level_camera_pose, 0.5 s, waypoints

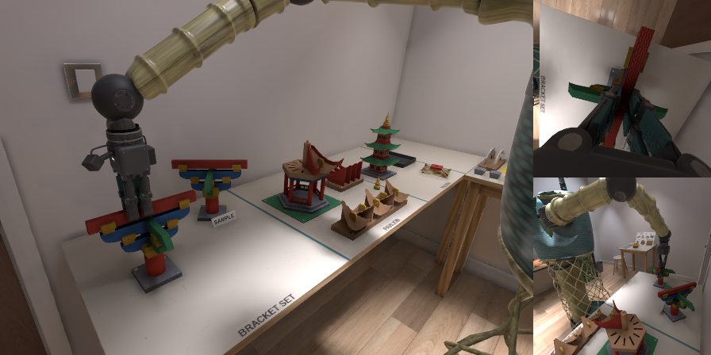R -272 309 555, 1 100 0, -67 0 74, 15. Camera 502, 1 38 92, 100 -3 0
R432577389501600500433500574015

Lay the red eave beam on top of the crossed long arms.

R432577389501600500433500574025
